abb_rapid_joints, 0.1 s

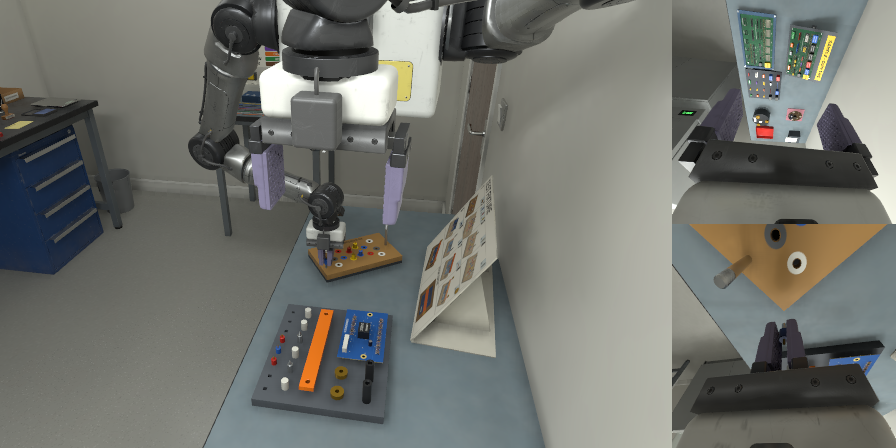R joints -22 31 -77 111 -15 -77 77, -40 -95 86, 0 0 -100, -8 100 0, 11. L joints 110 19 -107 74 -69 86 -128, 609 89 607, 0 0 -100, 0 100 0, 94. Torso joints 748. Base. Camera 948 179 779, -84 -21 -50, -24 97 0
T_ROB_R: MoveAbsJ [-21.7,31.2,-76.6,111.5,-14.9,-77.2,76.8], vmax, fine, tool0;
T_ROB_R: g_MoveTo 10.6;
T_ROB_L: MoveAbsJ [110.3,18.9,-107.3,74.4,-68.7,85.5,-128.1], vmax, fine, tool0;
T_ROB_L: g_MoveTo 94.0;
Set_torso [748.3];
Set_base [0.0,0.0,0.0];

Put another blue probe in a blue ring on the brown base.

T_ROB_R: MoveAbsJ [-25.9,29.0,-79.4,108.1,-21.0,-76.3,80.5], vmax, fine, tool0;
T_ROB_R: g_MoveTo 6.5;
T_ROB_L: MoveAbsJ [110.3,18.9,-107.3,74.4,-68.7,85.6,-128.1], vmax, fine, tool0;
